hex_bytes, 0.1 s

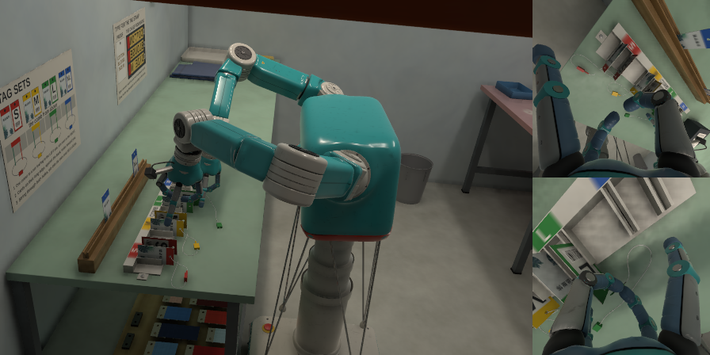R -137 748 1312, -17 99 0, 98 17 10, 0, tips 0 -6 111, 76 0 122, 0 6 111, -75 0 122. L -161 602 1010, -19 96 18, -98 -21 6, 13, tips 0 13 111, 96 0 109, 0 -13 111, -96 0 109. Base. Camera 788, 4 46 89, 100 -8 0

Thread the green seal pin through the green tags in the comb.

7F17FD814800800800FFF800800800800800800800800800800800800800800800800800800E65800800800800800800800800800800800800800800800
